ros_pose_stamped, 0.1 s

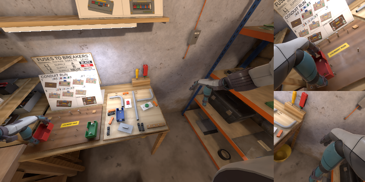R 500 -481 1064, 0 0 -100, 100 0 0, 119, tips 21 -14 152, 30 130 154, 6 130 155. L 431 524 969, 0 0 -100, -100 -5 0, 93, tips 21 -2 153, 33 -116 155, 9 -116 155. Base. Head -8 45. Camera 141 -11 1526, 70 -10 -71, -14 -99 0
right_pose: {position: {x: 0.5003, y: -0.4806, z: 1.0640}, orientation: {x: -0.707, y: -0.707, z: -0.001, w: 0.000}}
right_gripper: {position: 0.1190}
right_thumb: {thumb_x: 0.0213, thumb_y: -0.0135, thumb_z: 0.1519}
right_index: {index_x: 0.0300, index_y: 0.1296, index_z: 0.1536}
right_middle: {middle_x: 0.0057, middle_y: 0.1302, middle_z: 0.1545}
left_pose: {position: {x: 0.4307, y: 0.5241, z: 0.9691}, orientation: {x: -0.724, y: 0.690, z: 0.000, w: 0.001}}
left_gripper: {position: 0.0933}
left_thumb: {thumb_x: 0.0206, thumb_y: -0.0021, thumb_z: 0.1534}
left_index: {index_x: 0.0335, index_y: -0.1156, index_z: 0.1547}
left_middle: {middle_x: 0.0087, middle_y: -0.1159, middle_z: 0.1548}
base: {forward: 0.0000, left: 0.0000, turn_left: 0.000}
head: {pan: -0.136, tilt: 0.784}

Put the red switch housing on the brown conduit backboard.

right_pose: {position: {x: 0.5005, y: -0.4806, z: 1.0640}, orientation: {x: -0.707, y: -0.707, z: 0.000, w: 0.000}}
left_pose: {position: {x: 0.4200, y: 0.5790, z: 0.9661}, orientation: {x: -0.727, y: 0.687, z: 0.000, w: 0.001}}
left_gripper: {position: 0.0788}
left_thumb: {thumb_x: 0.0226, thumb_y: -0.0457, thumb_z: 0.1490}
left_index: {index_x: 0.0318, index_y: -0.0926, index_z: 0.1556}
left_middle: {middle_x: 0.0082, middle_y: -0.0937, middle_z: 0.1526}
base: {forward: -0.0001, left: 0.0002, turn_left: 0.000}
